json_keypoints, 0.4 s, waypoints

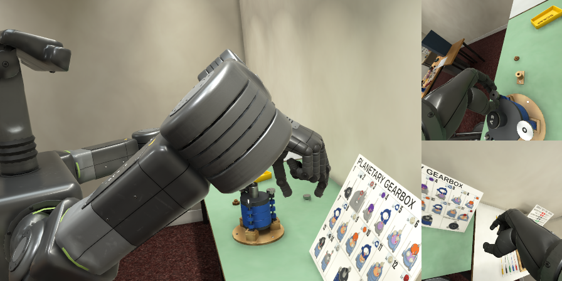R 415 -241 352, 0 0 -100, 70 -71 0, 21, tips 15 22 124, 15 72 126, 6 44 74, -10 40 66, -22 39 59. L 614 340 141, 0 0 -100, 30 -95 0, 23, tips 15 -27 125, 23 -64 126, 6 -66 125, -10 -40 66, -22 -39 59. Base. Camera 1 -808 628, 40 88 -24, 89 -44 -12
{"right": {"points": [415.3, -240.6, 472.4, 401.0, -225.8, 352.3, 430.0, -255.4, 352.4], "thumb": [14.9, 21.6, 124.5], "index": [15.3, 72.4, 125.6], "middle": [5.9, 43.7, 73.7], "ring": [-9.8, 40.1, 65.7], "little": [-21.7, 39.4, 59.3]}, "left": {"points": [614.0, 340.4, 261.2, 620.8, 319.8, 141.3, 607.8, 360.5, 141.1], "thumb": [15.3, -27.4, 124.5], "index": [23.4, -64.5, 125.9], "middle": [6.4, -65.7, 125.3], "ring": [-9.7, -40.3, 66.0], "little": [-21.5, -38.9, 59.2]}, "base": [0.0, 0.0, 0.000]}

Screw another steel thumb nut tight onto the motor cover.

{"right": {"points": [415.3, -240.2, 472.4, 400.9, -225.7, 352.3, 429.9, -255.2, 352.4], "thumb": [15.0, 21.4, 124.5], "index": [15.1, 71.4, 125.6], "middle": [5.8, 43.9, 74.0], "ring": [-9.9, 40.1, 65.7], "little": [-21.4, 38.7, 58.6]}, "left": {"points": [614.0, 341.2, 261.3, 616.1, 328.2, 141.4, 611.9, 353.9, 141.3], "thumb": [15.4, -33.2, 122.9], "index": [23.7, -58.8, 124.4], "middle": [6.5, -61.7, 124.6], "ring": [-9.7, -40.3, 65.1], "little": [-21.3, -38.9, 59.4]}}
